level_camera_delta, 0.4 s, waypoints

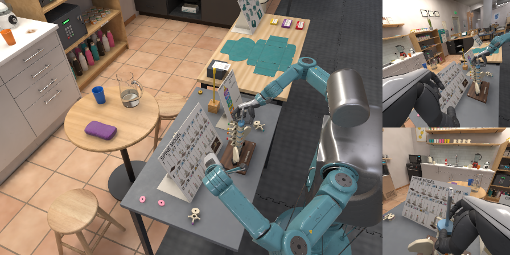R 209 1017 1019, -23 81 -54, -92 0 40, 16, tips 17 26 106, 17 69 109, 6 45 63. L 78 870 642, 36 88 32, 52 9 -85, 30, tips 16 -16 107, 16 -78 107, 6 -43 74. Base. Camera 1988, -3 71 70, 100 4 0

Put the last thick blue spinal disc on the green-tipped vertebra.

R500508500500499500502t500499500i500502500m500500500 L500499500500501500501t499500501i500500500m500500500 B500500500
